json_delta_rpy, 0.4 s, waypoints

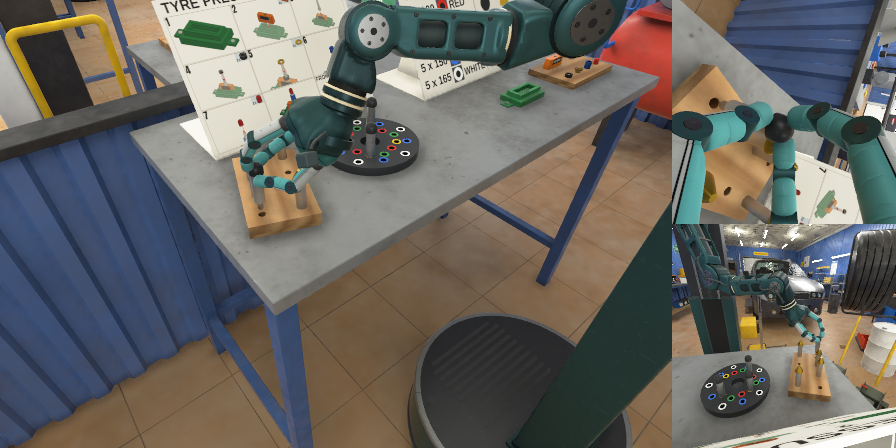R 335 478 116, 54 61 -58, 74 -2 67, 17, tips 0 -19 152, 10 6 152, -17 10 152. Base. Camera -160 685 464, 61 -43 -66, -58 -81 -1

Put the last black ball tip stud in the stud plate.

{"arm": {"position": {"x": 4.2, "y": -31.3, "z": 56.7}, "rotation": {"roll": 0.0, "pitch": 0.0, "yaw": -2.4}, "grip": 0.02, "thumb": {"thumb_x": 0.0, "thumb_y": 9.9, "thumb_z": -4.0}, "index": {"index_x": -10.7, "index_y": -6.8, "index_z": -6.0}, "middle": {"middle_x": 11.8, "middle_y": -7.9, "middle_z": -5.9}}}
